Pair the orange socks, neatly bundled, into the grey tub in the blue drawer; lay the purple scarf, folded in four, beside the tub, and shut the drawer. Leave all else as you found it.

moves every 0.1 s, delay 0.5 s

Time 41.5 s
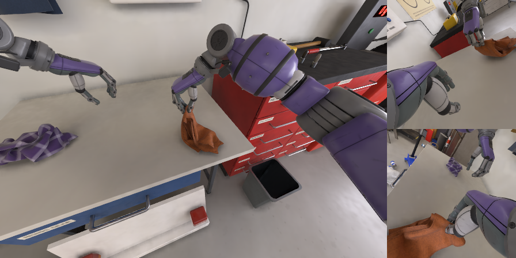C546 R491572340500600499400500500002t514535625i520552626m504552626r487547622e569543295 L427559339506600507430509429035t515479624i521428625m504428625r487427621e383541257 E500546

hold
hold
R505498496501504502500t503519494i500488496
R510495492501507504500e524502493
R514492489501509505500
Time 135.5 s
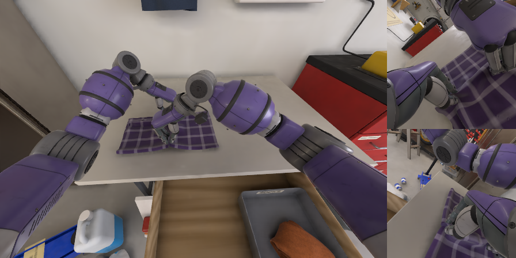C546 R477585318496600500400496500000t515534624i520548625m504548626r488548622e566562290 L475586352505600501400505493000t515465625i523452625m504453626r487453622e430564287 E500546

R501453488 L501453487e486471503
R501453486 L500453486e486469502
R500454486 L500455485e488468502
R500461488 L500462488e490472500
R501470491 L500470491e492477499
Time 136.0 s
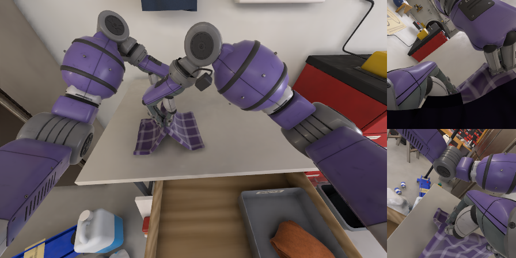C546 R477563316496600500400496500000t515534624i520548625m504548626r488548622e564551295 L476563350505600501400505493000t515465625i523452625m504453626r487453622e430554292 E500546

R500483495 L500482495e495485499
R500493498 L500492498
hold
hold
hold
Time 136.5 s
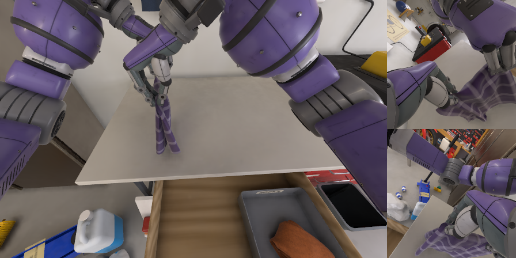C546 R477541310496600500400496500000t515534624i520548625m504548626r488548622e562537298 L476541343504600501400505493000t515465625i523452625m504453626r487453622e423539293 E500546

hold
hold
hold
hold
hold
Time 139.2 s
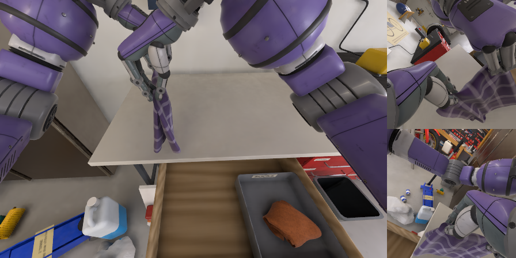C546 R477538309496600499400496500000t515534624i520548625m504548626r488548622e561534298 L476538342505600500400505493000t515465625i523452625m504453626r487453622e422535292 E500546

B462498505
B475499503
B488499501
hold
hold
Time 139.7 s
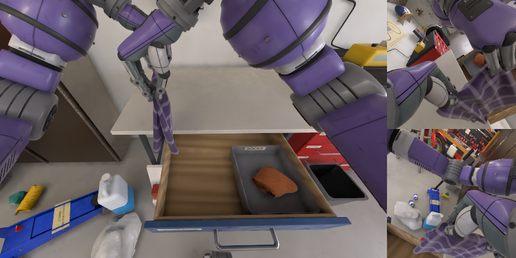C546 R477538309496600500400496500000t515534624i520548625m504548626r488548622e561534301 L476538342505600501400505493000t515465625i523452625m504453626r487453622e422535296 E500546

hold
hold
hold
hold
hold
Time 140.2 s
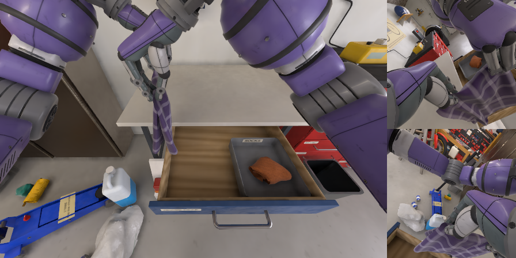C546 R477538309496600499400496500000t515534624i520548625m504548626r488548622e561534298 L476538342505600501400505493000t515465625i523452625m504453626r487453622e422535292 E500546

hold
hold
hold
hold
hold
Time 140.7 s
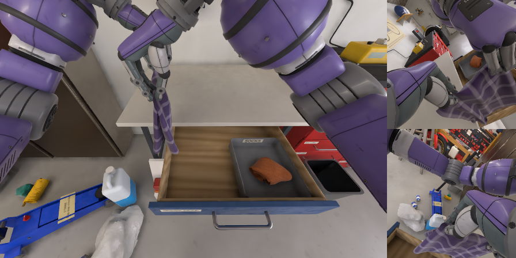C546 R477538309496600499400496500000t515534624i520548625m504548626r488548622e561534298 L476538342505600501400505493000t515465625i523452625m504453626r487453622e422535292 E500546

hold
hold
hold
hold
hold
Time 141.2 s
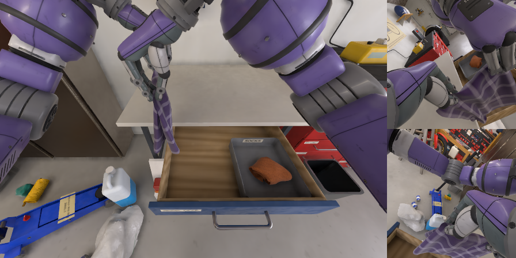C546 R477538309496600499400496500000t515534624i520548625m504548626r488548622e561534298 L476538342505600501400505493000t515465625i523452625m504453626r487453622e422535293 E500546

hold
hold
hold
R494506492 L495506492500500501500
R486513483500501499500 L488513483500501502500
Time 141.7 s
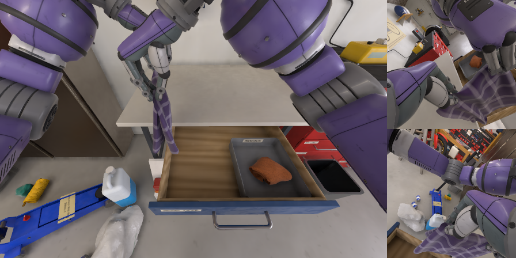C546 R477538309496600499400496500000t515534624i520548625m504548626r488548622e561534298 L476538342505600501400505493000t515465625i523452625m504453626r487453622e422535293 E500546

R477522473500502497500r500499500 L480522475499502503500e469515483
R474528470500502496500 L477527472499502503500e464516478
R475536474 L478536476e467521476
R480541483500501499500 L482541484499501501500
R488543493 L489543493
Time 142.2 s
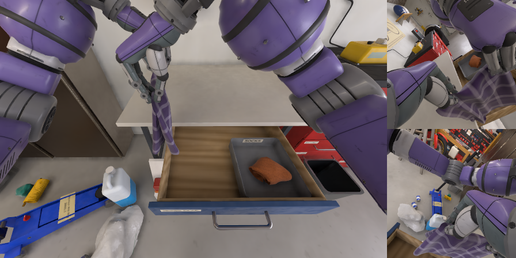C546 R476539307496600499400496500000t515534624i520548625m504548626r488548622e561534298 L474539340504600501400504493000t515465625i523452625m504453626r487453622e421536292 E500546

R496545498 L496545498
R512540500 L512540500
R528534500 L527535500
R538530500 L538530500
R540529500 L540529500
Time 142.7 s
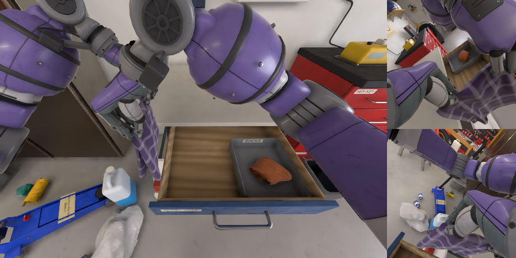C546 R465557295500600500400500503000t515534624i520548625m504548626r488547622e555541298 L464556329500600500400500496000t515465625i523451625m504453626r487453622e406546282 E500546

R539529500 L539529499
R537528500500500501500 L537528499501500501500
R537529500 L537529500
R538531500500500501500e541510472 L538530500500500501500
R537530500 L537530500500500501500
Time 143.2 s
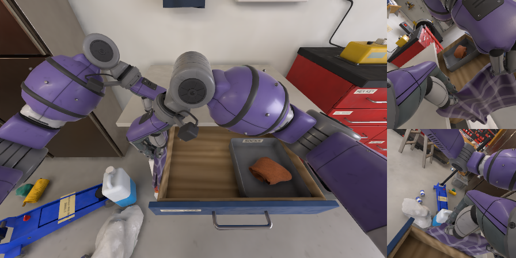C546 R475575295500600500400500503000t515534624i520548625m504548626r488547622e565554293 L475575329500600499400500496000t515465625i523451625m504453626r487453622e408557279 E500546

R538530500500500501500 L537530500500500501500
R536528500 L536528500500500501500
R534527500500500501500 L534527500501500501500
R529524501500500501500 L529524500501500501500e521506504
R526521501 L525520500500500501500
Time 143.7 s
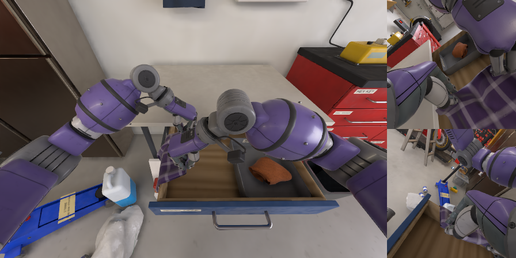C546 R495591295498600500400498503000t515534624i520548625m504548626r488547622e586563281 L495591329498600499400498496000t515465625i523452625m504453626r487453622e419565283 E500546

R524519500500500501500 L523518500500500501500
R523519500 L523519499
R523519499500500501500 L523519500501500501500
R523519500500500501500 L523519500
R521517500500500501500 L521516500501500501500
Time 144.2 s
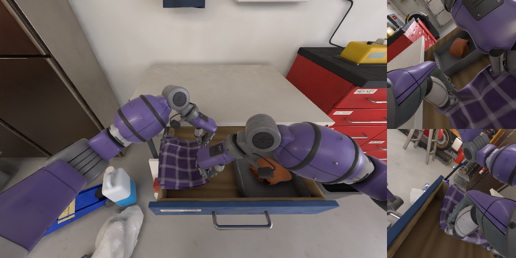C546 R512604295496600500400496503000t515534624i520548625m504548626r488547622e603565266 L512605329496600499400496496000t515465625i523451625m504453626r487453622e433570285 E500546

R517514500500500501500 L518514500500500501500t501485495
R511509500500500501500t501510497i500498499m500500498r499505500 L511509500t501491497i498503499m500499499r500495500
Rt500500499i501509501m500512501r500510500 Lt500501499i499491501m499488501r500490500
Rt500493500i501516501m500514500r499521502 Lt500508500i499484501m500482500r500478502
R500500500t500491500i500517501m500517499r500515500 Lt500511501i499483500m500484500r500484501
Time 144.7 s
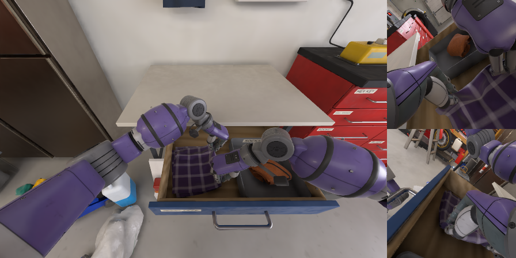C546 R525615295494600500400494503000t515534624i520549625m504548626r488547622e611563254 L524615329494600499400494496000t515465625i523451625m504453626r487453622e446573286 E500546

Rt500492501i500511500m500510499r500510499 Li499491498m500490499r500490499
Rt500497500 Lt500503500i500494499
Lm500499500
hold
hold
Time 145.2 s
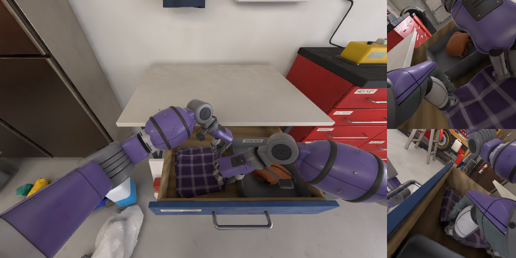C546 R528617295493600500400493503018t515530624i521563626m504562626r487564623e612563252 L527617329493600499400493496017t515470624i521439627m504437626r487435623e449573286 E500546

R500498500 L500498500
R498488500 L499488500
R497477500 L497477500
R497468500 L495468500
R497465501t500502500i500496500m500497500r500497500 L493465499500499500500t500503500i500498500m500498500r500498500
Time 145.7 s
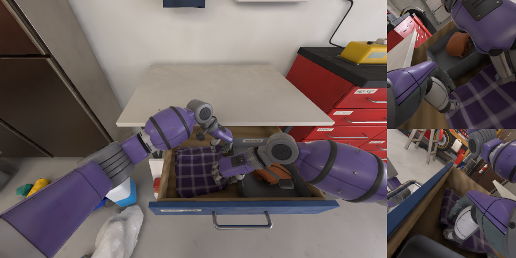C546 R528617295493600500400493503025t515527624i521567626m504567625r487567621e612563252 L527617329493600499400493496025t515473624i521433625m504433625r487433621e448573286 E500546

R500466503500503500500t500504500i500494500m500495500r500495500 L485465498500496500500t500508500i500492500m500492500r500492500
R503473504499506499500t500504500i500494500m500495500e504486503 L476469496500493500500t500508500m500492500
R508477507499510499500t500504501i500494500m500494500r500495500 L463471492500489499500
R511481509499512499500t500503501i500494500m500495500r500495500 L454474489500486499500e452497490
R514483510500513499500t500504500i500494500m500494500r500495500 L449475488500485499500e448496486
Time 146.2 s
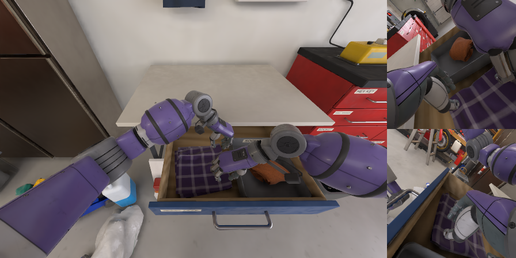C546 R527607295493600500400493503025t515527624i521567626m504567625r487567621e613560253 L526607328493600500400493496025t515473624i521433626m504433625r487433621e447570288 E500546

R514484510500514498500t500506500i500493500m500494500r500495500 L449476487500485499500
R514483511499514498500t500506500i500494500m500494500r500495500 L448475487500484498500
R514483510499513498500t500506500m500494500r500495500 L448475488500484498500
R514483510499513498500t500506499i500497499r500495500 L449476488500485499500
R514484510500513498500i500497499m500498499 L449476488500485499500
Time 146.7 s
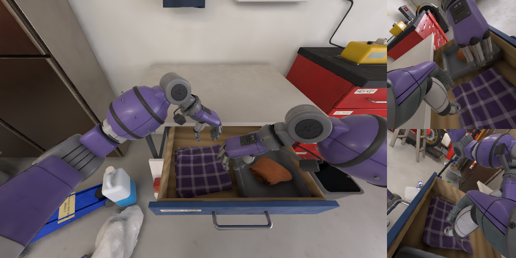C546 R530594299495600500402495518011t515532625i521558626m504559626r487559622e616554254 L509591325495600500402495479041t515481624i521425626m504425625r487425621e431567286 E500546

R513484510500513499500t500508497i499495498m500498498 L450476488499485499500
R513485509500513499500t501513495i499492497m500497498 L453478489499486499500
R510488507499510498500t500504499i499497499m500499500 L463482492500489499500
R507492505500507499500t501503499i500497499 L473487494500492499500
R504496503 L486494497499496500500
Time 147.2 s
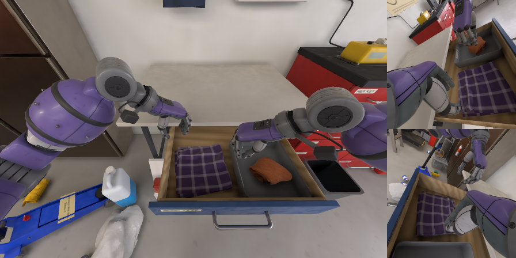C546 R537585304498600500409498541000t515540625i521551626m504550626r487552622e619548251 L483578318498600500412498453041t515481624i521425626m504425625r487425621e407564276 E500546

R502499501500501500500
hold
hold
R500500500
hold
